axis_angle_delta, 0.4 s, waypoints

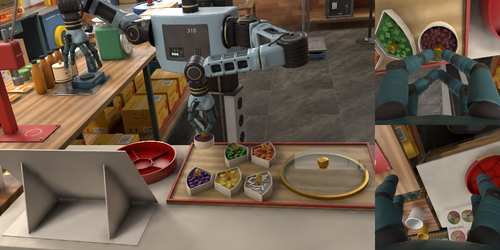R 351 -319 331, 0 0 -100, 0 100 0, 112, tips 19 -66 131, 19 66 131, -19 66 131, -19 -66 131. L 339 164 120, -12 -1 -99, 7 -100 0, 9, tips 19 13 129, 19 -12 131, -19 -3 130, -19 6 130. Base. Camera 1523 803 751, -78 -47 -42, -46 88 -12

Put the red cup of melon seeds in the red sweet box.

right position: 0.1 -0.1 -0.1
left position: 9.0 -14.4 1.3; rotation: 0.01 0.00 -1.00 22.2; gripper: 0.0; thumb: 0.0 -2.9 -1.8; index: 0.0 4.4 -3.6; middle: 0.0 3.9 -3.8; ring: 0.0 -4.0 -3.5
base: 0.0 0.0 0.0
